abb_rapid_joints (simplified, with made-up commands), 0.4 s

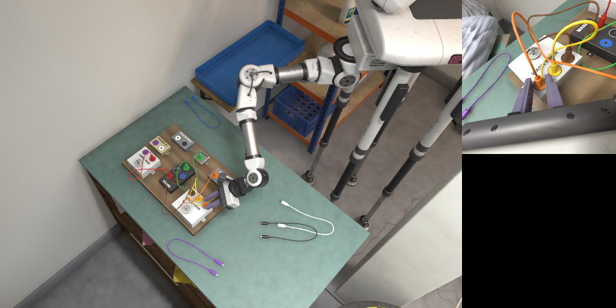R joints -1 93 -113 97 -146 76 109, 768 397 80, 80 11 -59, 13 -99 -1, 21. Torso joints 686. Base. Camera 741 1018 1385, -5 -54 -84, -100 5 2
MoveAbsJ [-1.1,93.2,-112.9,97.4,-145.6,76.3,109.3], v10, fine, tool0;
g_MoveTo 21.4;
Set_torso [686.4];
Set_base [0.0,0.0,0.0];

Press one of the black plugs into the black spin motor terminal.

MoveAbsJ [2.0,97.8,-104.5,100.5,-129.3,77.8,100.0], v150, fine, tool0;
Set_base [0.0,-0.1,0.0];
